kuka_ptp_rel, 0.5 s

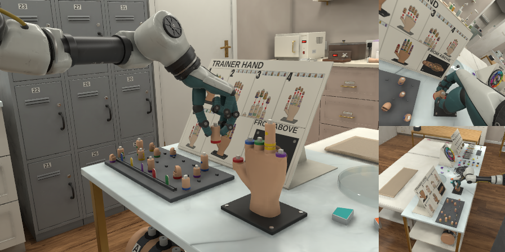R joints 0 49 87 25 -58 39, 430 -581 144, -1 -2 -100, 82 -57 0, 13, tips 14 33 124, 24 60 125, 7 62 125, -10 43 56, -22 42 51. Torso joints 453. Base. Camera -164 -984 331, 76 60 -24, 61 -79 -5

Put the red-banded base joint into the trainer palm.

PTP_REL {A1 -0.01, A2 7.88, A3 -8.41, A4 21.91, A5 9.19, A6 -24.62}
GRIP(0.0)
